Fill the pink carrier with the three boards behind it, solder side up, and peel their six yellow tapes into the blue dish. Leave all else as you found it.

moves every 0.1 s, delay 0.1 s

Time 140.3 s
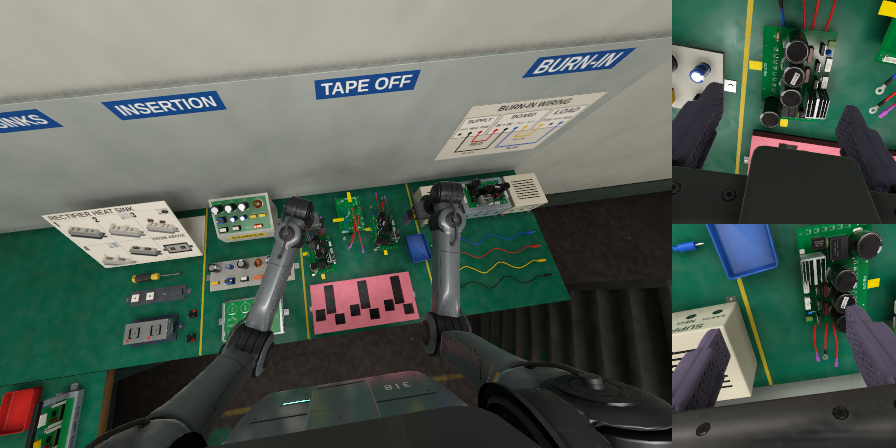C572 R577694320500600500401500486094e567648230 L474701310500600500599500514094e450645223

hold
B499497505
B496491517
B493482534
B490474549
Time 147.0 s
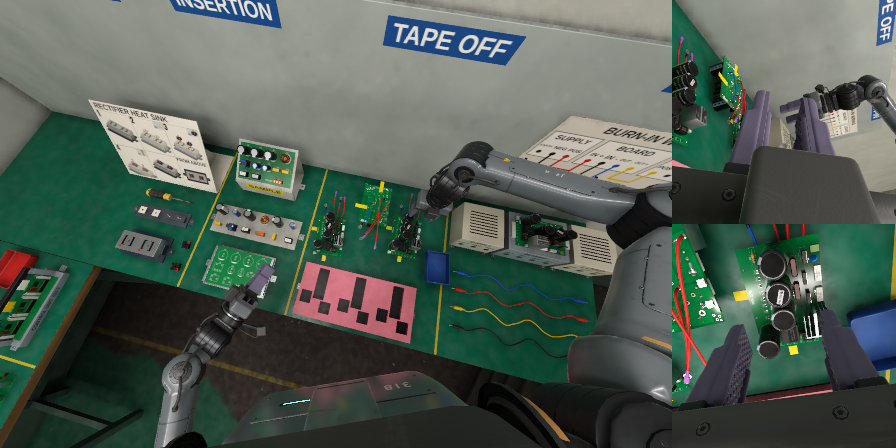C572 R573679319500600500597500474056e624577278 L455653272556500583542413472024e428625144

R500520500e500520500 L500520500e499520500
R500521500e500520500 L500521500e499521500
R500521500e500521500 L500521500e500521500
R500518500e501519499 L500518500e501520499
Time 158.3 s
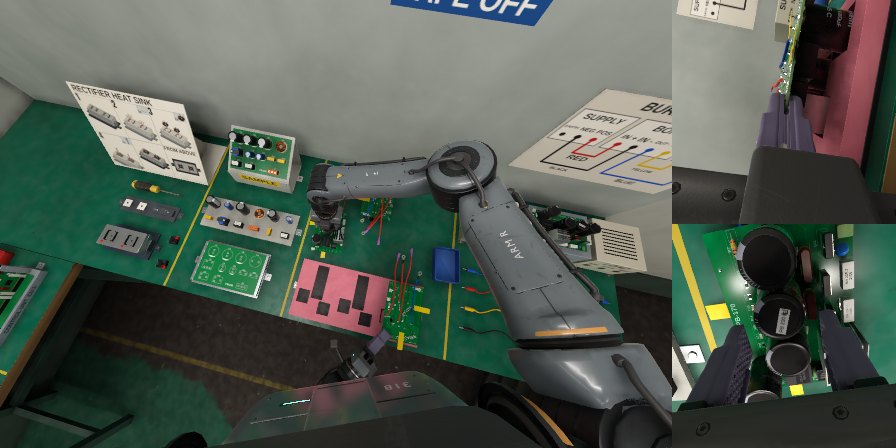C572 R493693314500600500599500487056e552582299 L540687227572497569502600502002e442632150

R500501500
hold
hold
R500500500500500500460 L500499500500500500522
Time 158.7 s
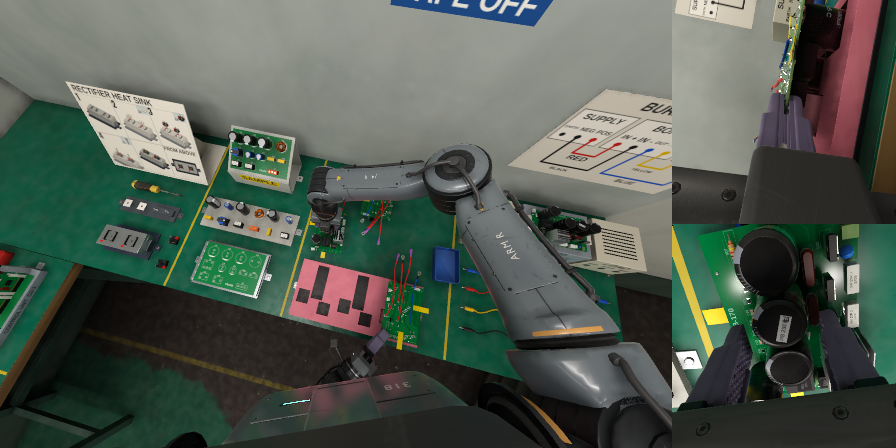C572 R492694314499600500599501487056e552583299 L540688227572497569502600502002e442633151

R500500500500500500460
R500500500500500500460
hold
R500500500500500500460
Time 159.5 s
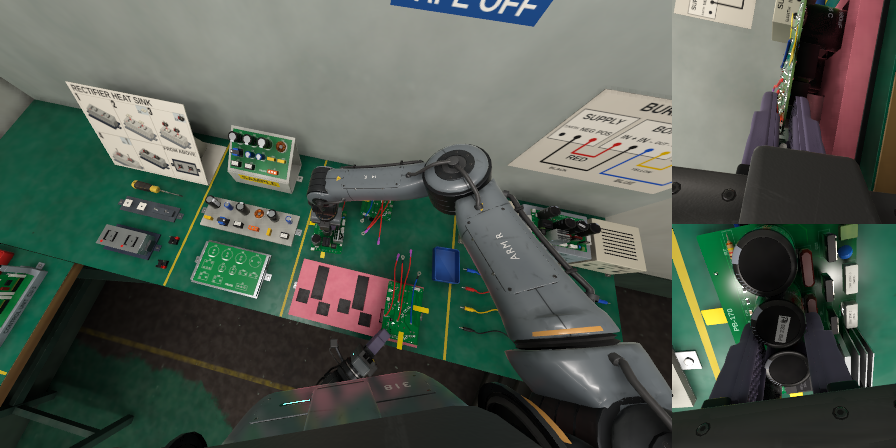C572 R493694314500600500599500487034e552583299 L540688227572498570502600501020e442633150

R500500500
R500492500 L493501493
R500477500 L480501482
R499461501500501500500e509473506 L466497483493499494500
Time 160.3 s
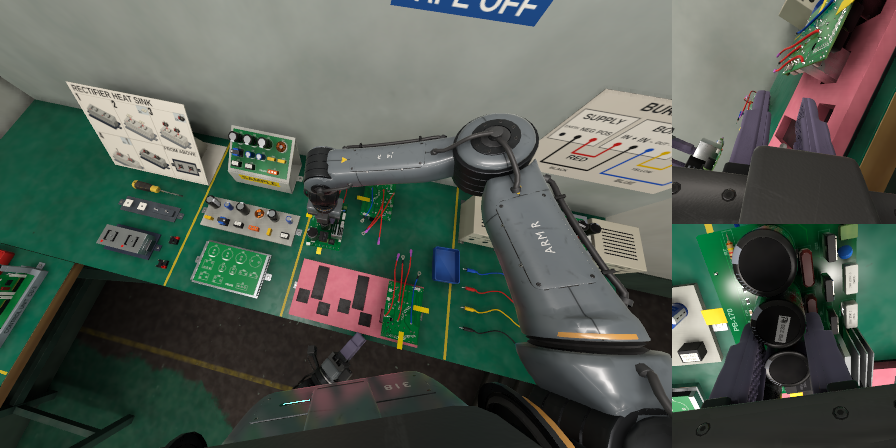C572 R491670313497600503598504480034e558570302 L518683226570498572530591473024e432624142

R483463483505527514500e524492501 L452476533467497465500
R481471481504530516500e521503500 L452477533467497465500
R479474481502531518500e519506500 L451477533468497464500
R481477481501530519500e514508499 L452477534469497464500
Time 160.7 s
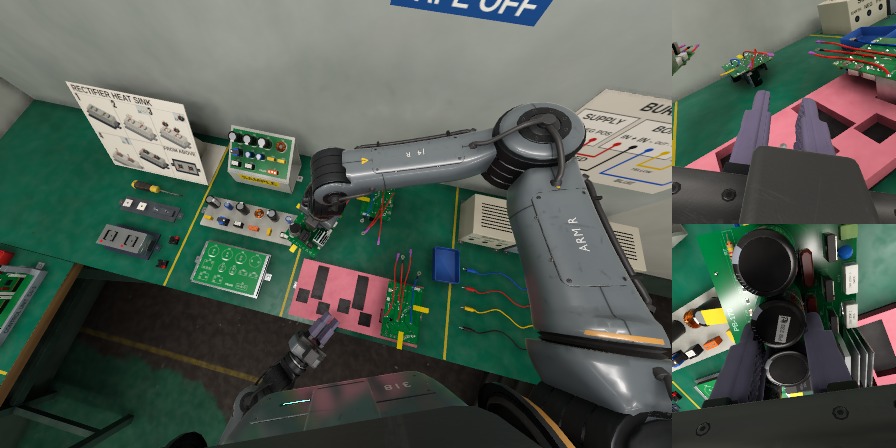C572 R484655306478596515578527443034e568566302 L496672240566499576569541441024e431618136

R482477483500528519500e510507499 L452476534469497463500
R484481485499522517500e508506500 L452476533470496463500
R488485489498516513500e504505499 L451476533470496462500
R494491493498510508500e502503499 L453477533471496462500
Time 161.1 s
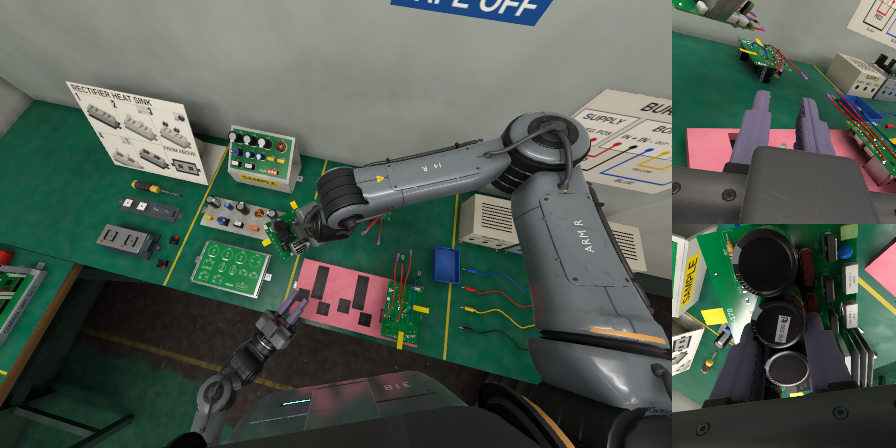C572 R477646298461588526541542419034e572569302 L475662254561500579576471441024e432618136

R497495497499504504500 L454478532473497463500
R499498500500501501500 L460480528477497468500
L470485521482497476500
L485491517489498484500
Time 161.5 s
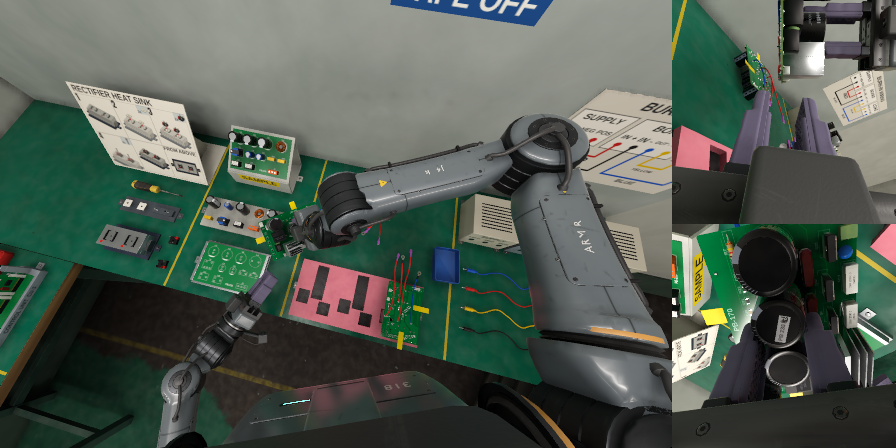C572 R475645297459587528534543416034e573570302 L456652267557500582549420466024e432623140

L500496517
L510499519499500498500
L514500519
L513500518
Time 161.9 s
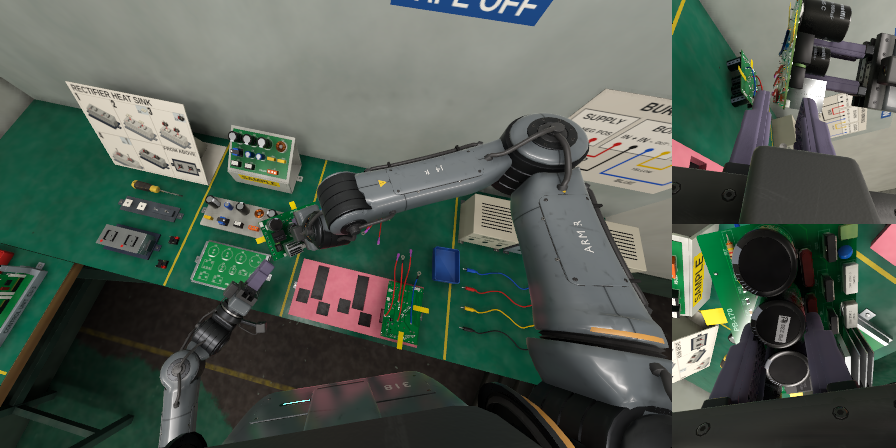C572 R475645297459587528534543416034e573570302 L456651275557500582540413472024e432628146

L511500516
L508500511
hold
R500499499500500501500
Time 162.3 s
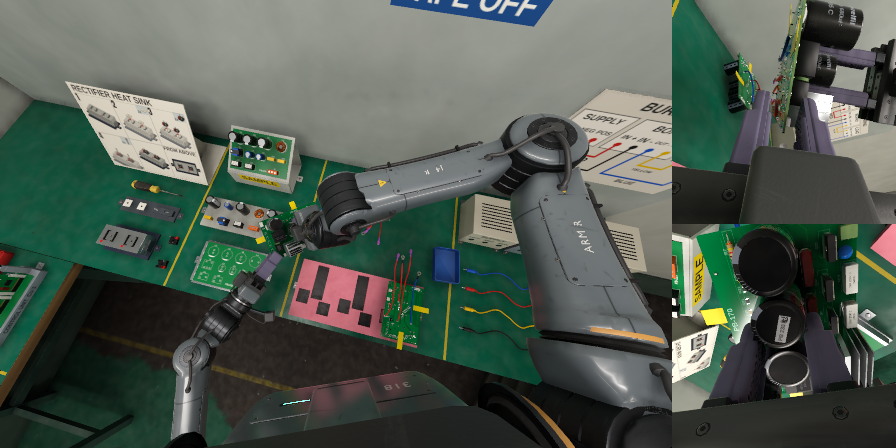C572 R475645297459587528534543416034e573570302 L461651281557500582541413472024e434632151

hold
hold
L500500501500500500476
hold
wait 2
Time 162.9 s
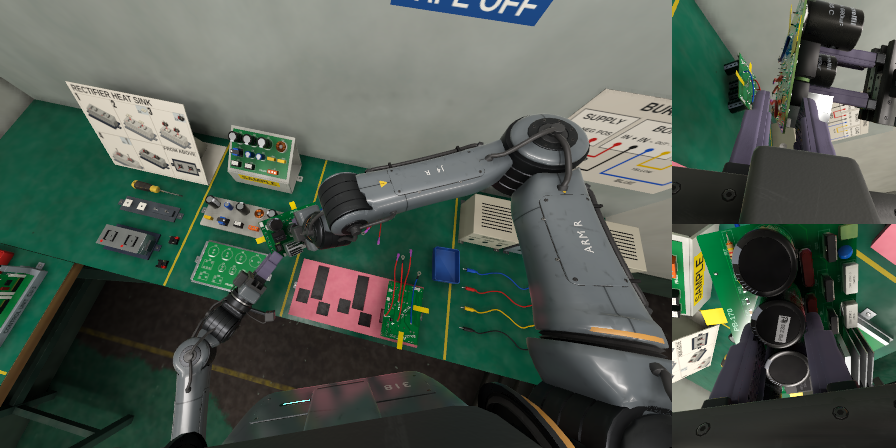C572 R475645297458586528534543416034e573570302 L460651281557500582541413472024e434633151

hold
R500498500
hold
hold
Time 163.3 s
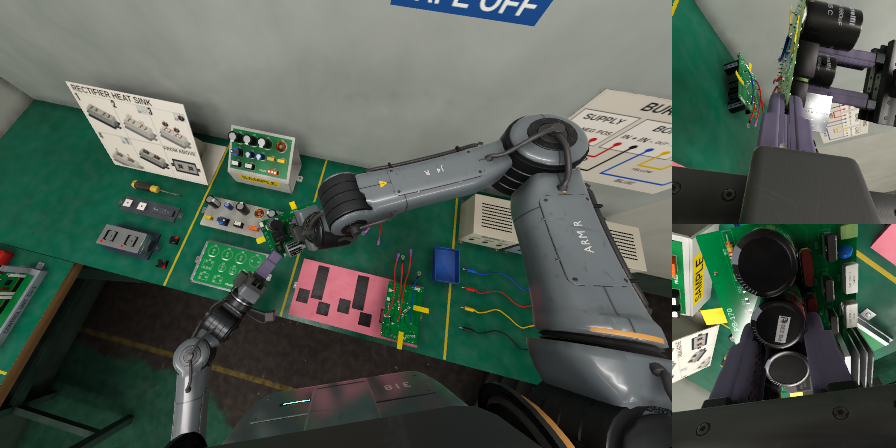C572 R475645297459586528534543417034e573570302 L460651281557500582541413472002e434633151

hold
hold
R500500500500500500522
hold
R500499500
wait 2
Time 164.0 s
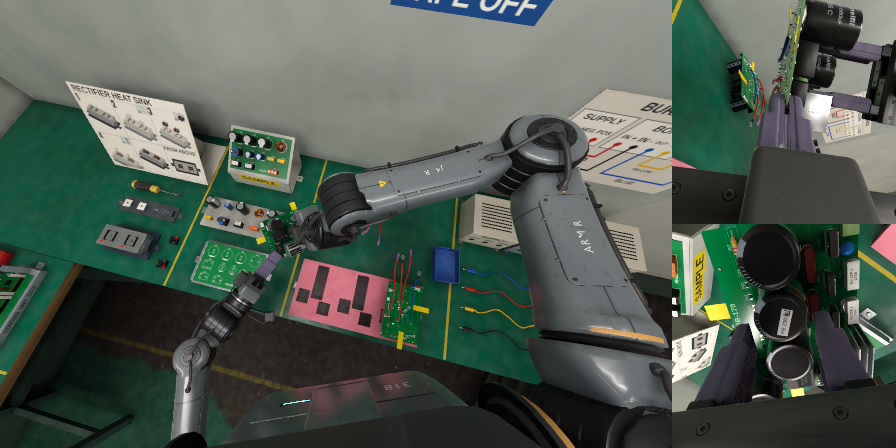C572 R475645297458586528534543416054e573570302 L460652281557501582542413473002e434632151

hold
R504492498
R511478493
R524470492503494497500
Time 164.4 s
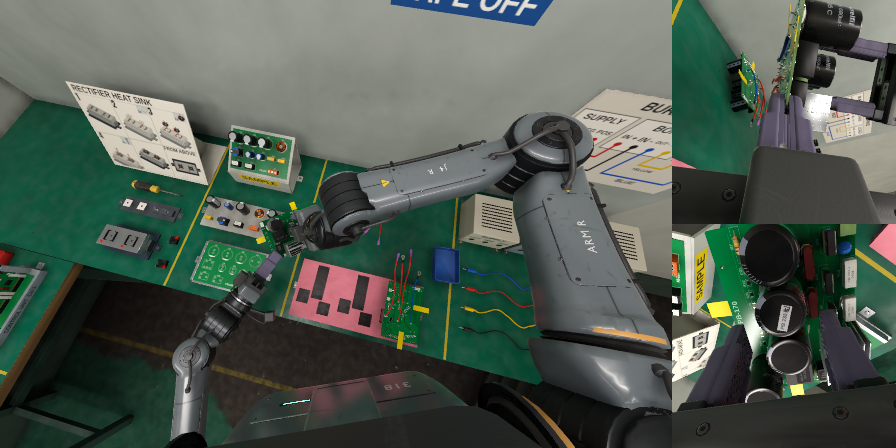C572 R476642296458586528534543417056e573569302 L460651281557501582542413473002e434632151

R538471496508484492500
R548480503513474487500 L502499491506500503500
R554492510517466483500e546481487 L505498473515500509500
R556501513518462481500e548487483 L509498456524500516500
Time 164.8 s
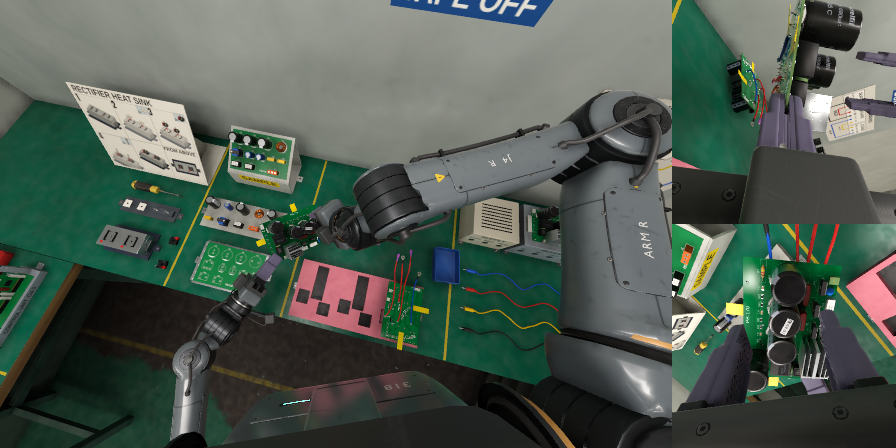C572 R494631296462588530562548438056e586559300 L461651278557499582545417468002e434632150

R557503514517461480500 L514497445530499522500
R556503515516460479500 L518495446534498526500
R556503514516459478500 L522492454535496529500
R556503515515459478500 L526493464535494533500
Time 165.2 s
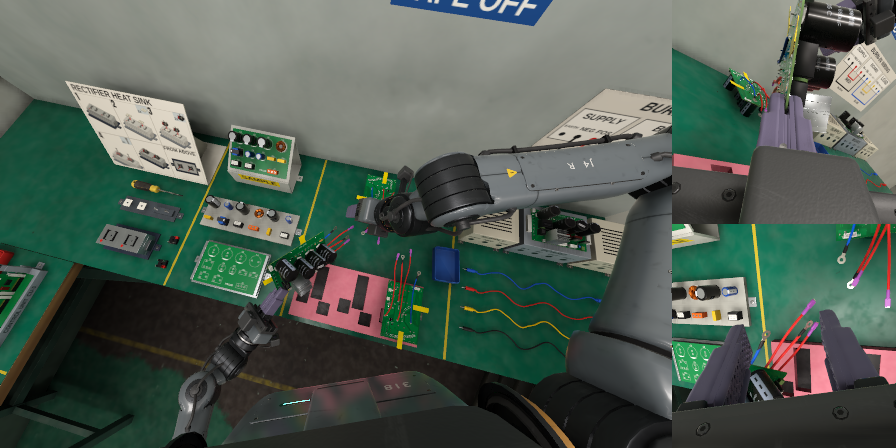C572 R519632302471590533595532498056e608556291 L468650255558483579570460440002e432619136

R556503515514459478500 L530498471534493535500
R556503515512460478500e539501464 L531503478532493536500
R554502514511461478500e534501464 L532509483530493538500
R546501512509466481500e527503468 L532515486528494540500
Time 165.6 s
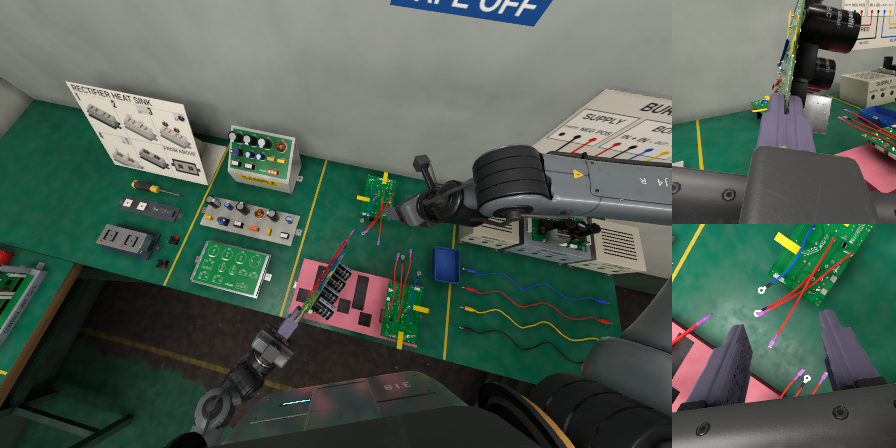C572 R544634309480591536582496557056e627557276 L480650243561479576578532446002e427612132

R535502509507474486500e519505475 L532519488527495540500
R521501506504483491500e511501484 L532522490526496540500
Re504499494 L532525491526498539500
R501500501 L529531492525499536500
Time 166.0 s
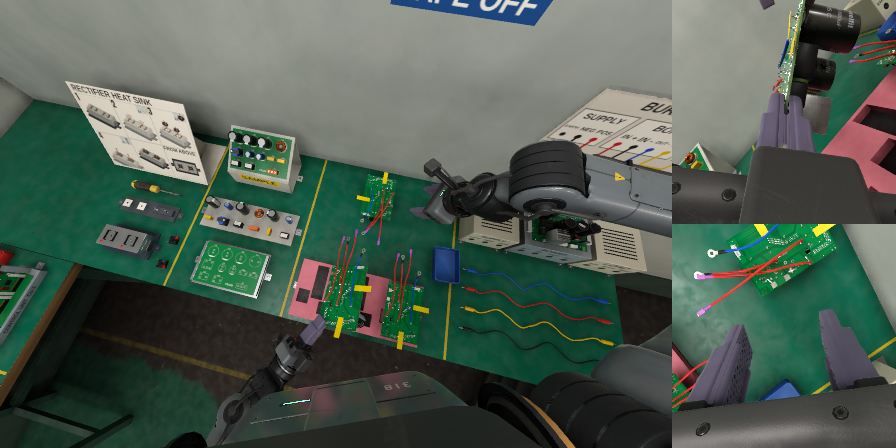C572 R557634312484591537555477580056e636557264 L495659238566491575541588474002e424612133

L524540493522500530500
R500500500 L517542495515501521500
L509535498508501510500
L502522499
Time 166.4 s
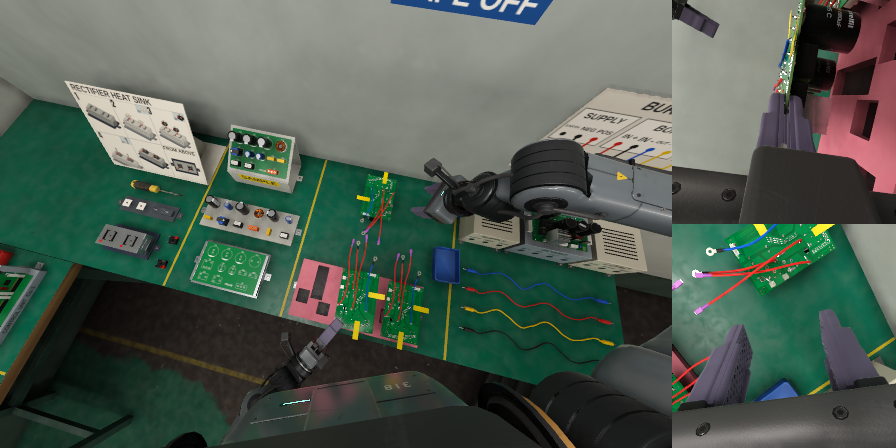C572 R557634312484591537555477580056e636557264 L504676235568499573502600499002e424620139

L500509500502500500500
hold
hold
hold
hold
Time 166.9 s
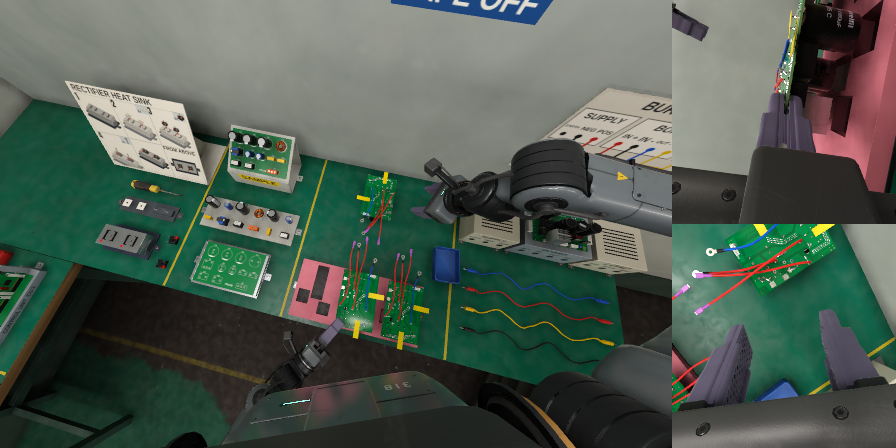C572 R557634312484591537556477580056e636557264 L505681235569499573500600501002e425623142

L499499500502500498500
L499498500
hold
L500498501
hold
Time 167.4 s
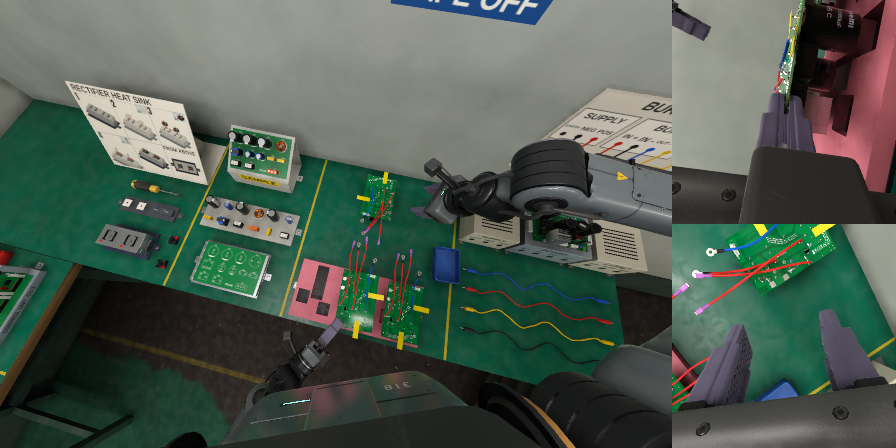C572 R557634312484591537556477580056e636557264 L504681235569498573501600501002e425623142

hold
L502503500501502499500
L503508499502504499500
L502510499502503499500
L500510500
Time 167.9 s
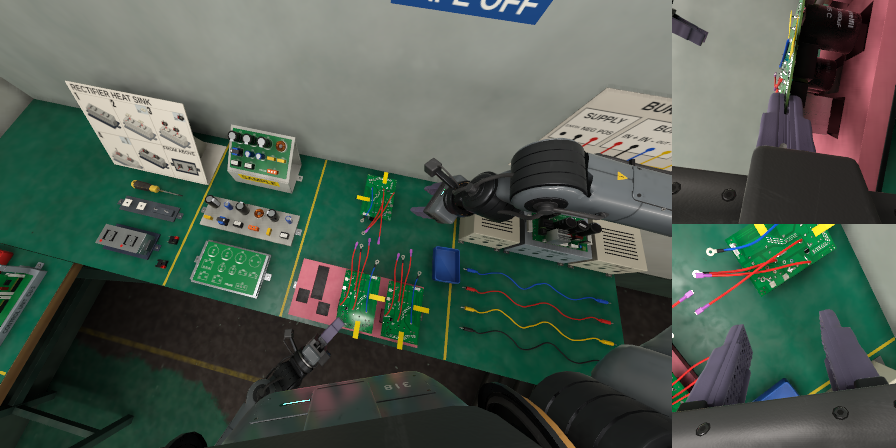C572 R557634312484591537556477580056e636557264 L505683235571498570501600502002e424625144

L501510500
L501508500
L500504500
L500501500
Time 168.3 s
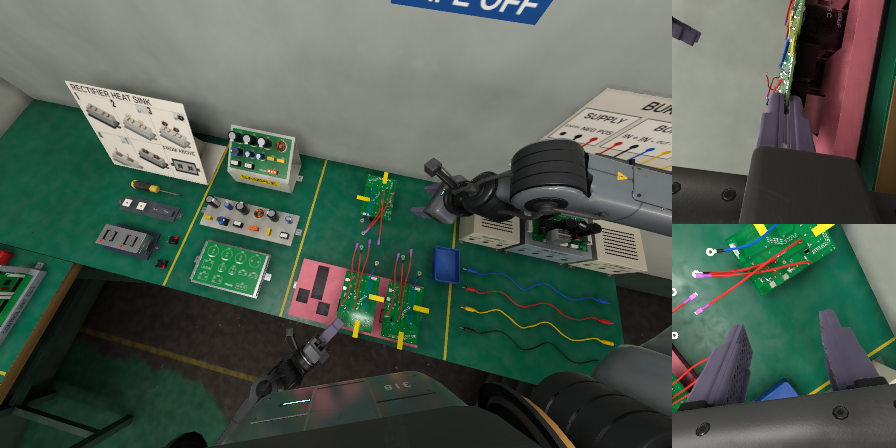C572 R557634312484591537556477580056e636557264 L505688235571498570501600502002e425627147

hold
hold
L500500500500500500522
hold
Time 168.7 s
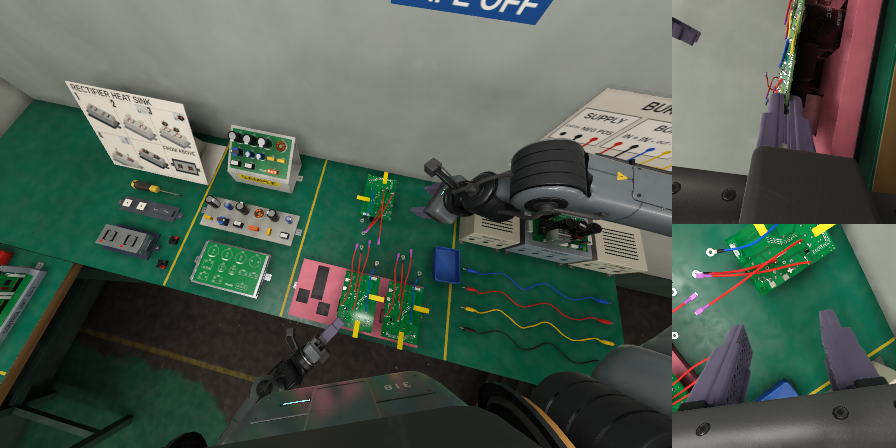C572 R557634312484591537556477580056e636557264 L505688235571498570502600502002e425627147

hold
hold
hold
hold
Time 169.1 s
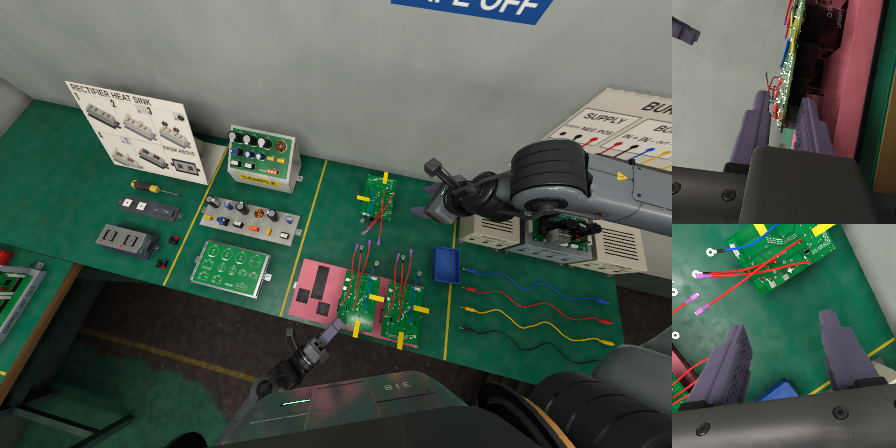C572 R557634312484591537556477580056e636557264 L505688235571498570502600502024e425627147

L498500498
L488500489
L476498481499501501500
L469487492498503503500e477480491
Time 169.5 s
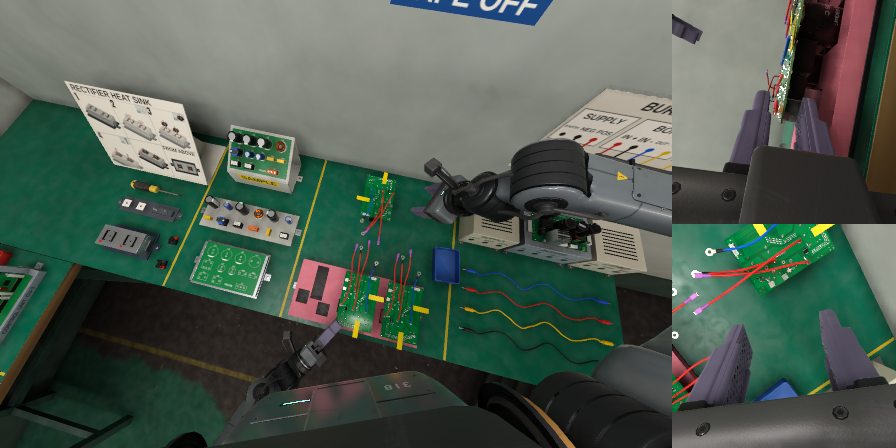C572 R557634312484591537555477580056e636557264 L502688232571498570502600502024e423626146

L468475512497506505500e472480495
L472468529496508506500e469485502
L477467537496509506500e470493510
L486472543496509506500
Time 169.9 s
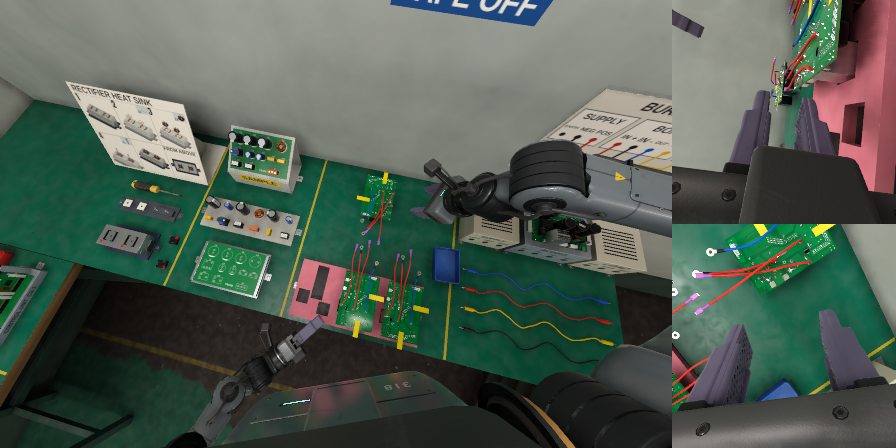C572 R557634312484591537556477580056e637557264 L489677239578507563493600496024e411618144

L494480550496508506500
L504491555497506505500
L513501555498505504500
L520508554498504503500
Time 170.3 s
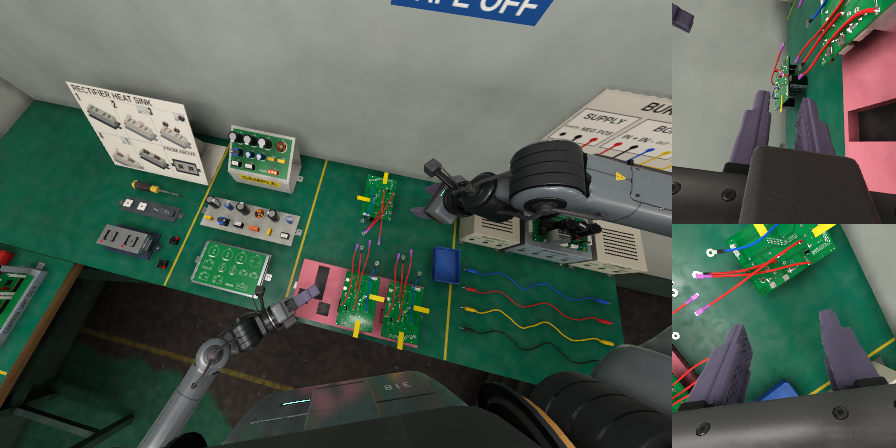C572 R557634312484591538556477580056e637557264 L488670261583517553485598492024e403625157

L522512553498504503500
L522513552498503502500
L521512552498503502500e522522555
L522512552498504503500e523517557
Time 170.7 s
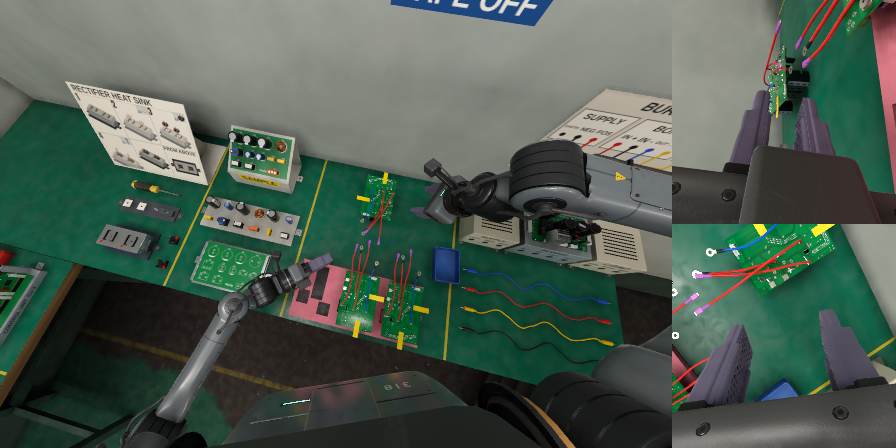C572 R557634312484591538556477580056e636557264 L497676284585521548481598490024e409639181

L523512553498504503500
L522512553498503503500
L521512552498503503500
L521512550498503503500
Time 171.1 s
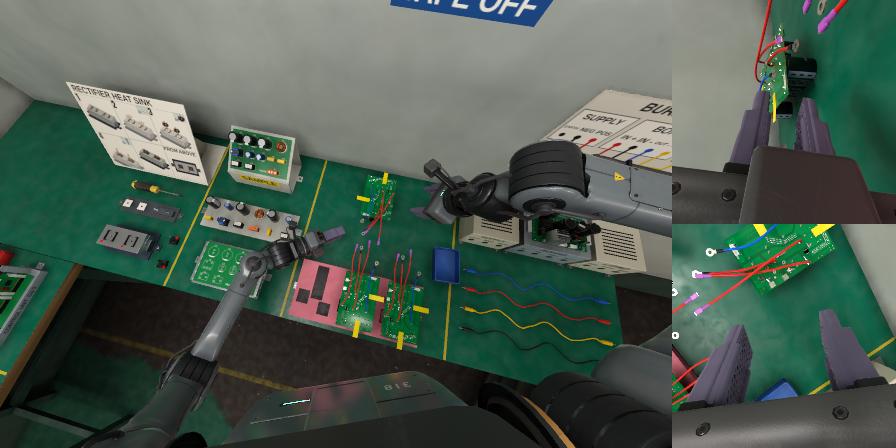C572 R557634312484591538556477580056e636557264 L507681308587526542476597489024e419645207

L519511547499503503500
L515509537499502503500
L510506525499501502500
L505504512499501501500
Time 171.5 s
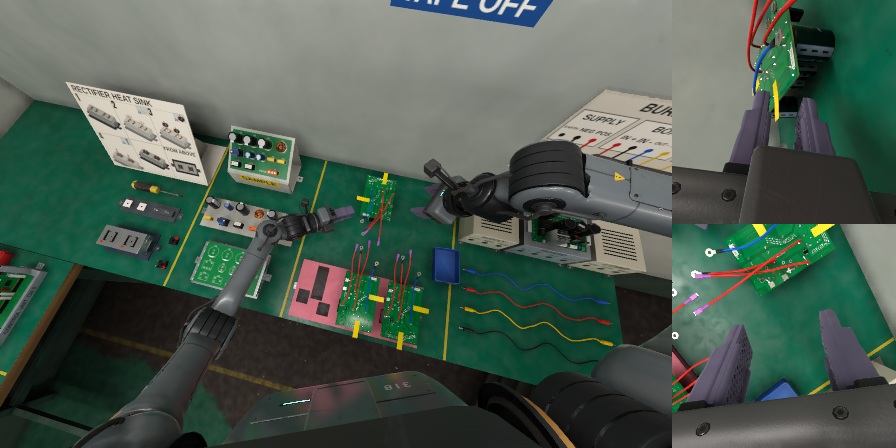C572 R557634312484591538556477580056e636557264 L514685326588530538473595488024e428641231

hold
hold
hold
hold
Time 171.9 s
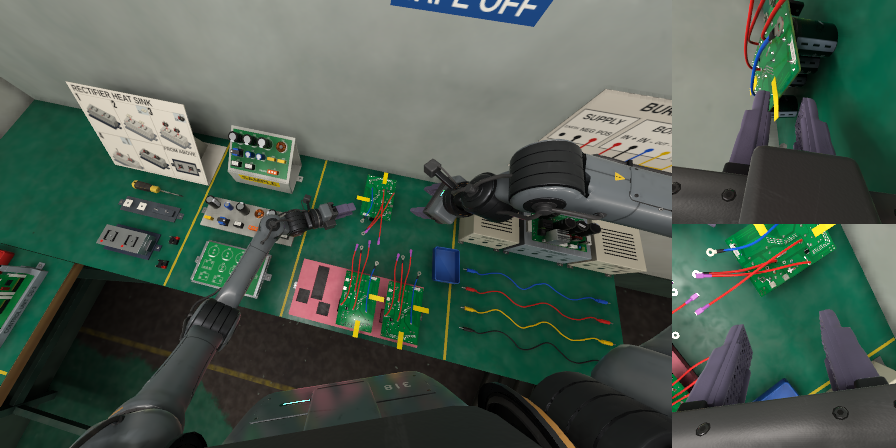C572 R557634312484591537556477580056e636557264 L515686328588530537472595488024e430639236

hold
L508503503
L516506507
L521506509
L521507508
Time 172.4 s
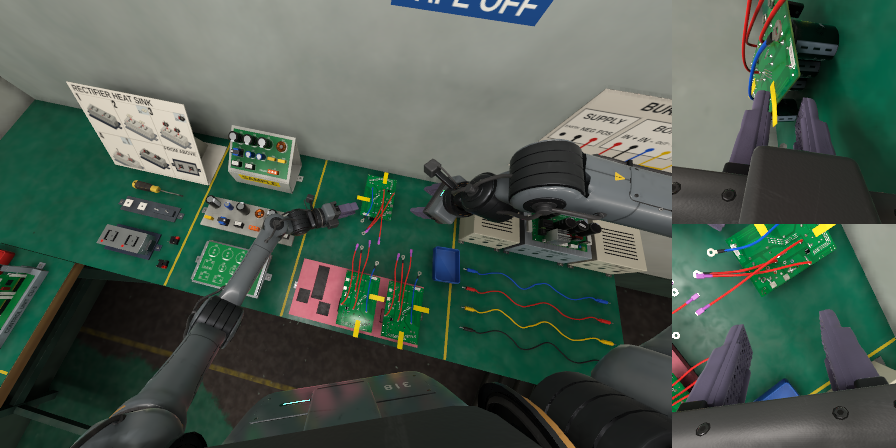C572 R557634312484591537556477580056e636557264 L519687330588530537472595488024e433638239

L518507507
L514505506
L508502504
hold
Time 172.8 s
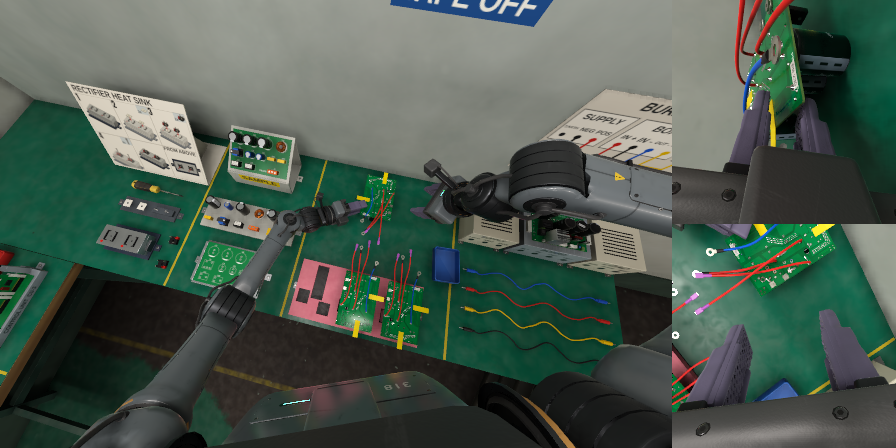C572 R557634312484591537556477580056e636557264 L527690333588530537472595488024e440636244

hold
hold
L500500500500500500476
hold
hold
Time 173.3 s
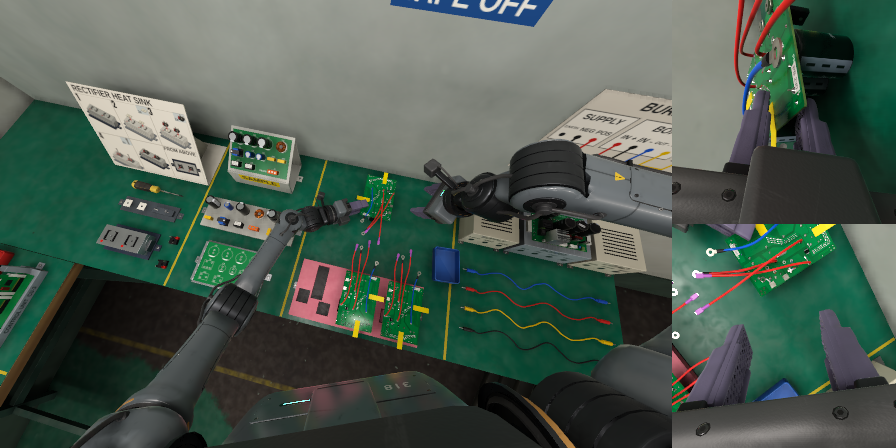C572 R557634312484591537556477580056e636557264 L527690333588530537472595488024e440636245

hold
hold
hold
hold
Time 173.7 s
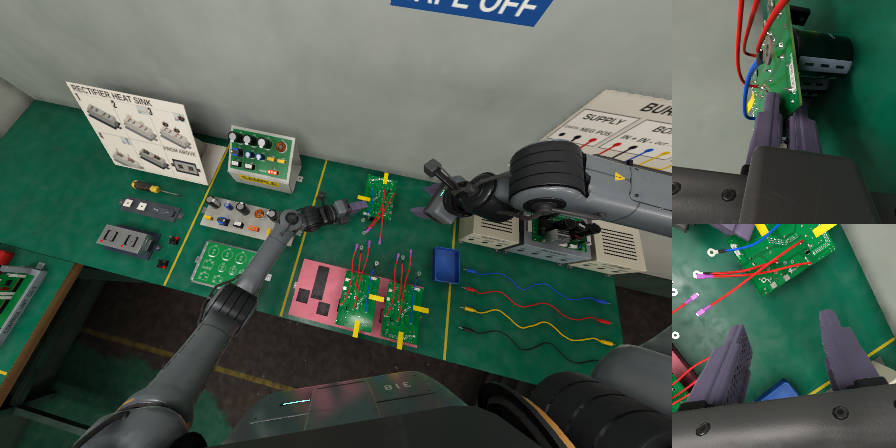C572 R557634312484591537556477580056e636558264 L528689333588529537473596489008e440636245

hold
L498502499499500501500
L498491499501500497500
L497476499503500492500
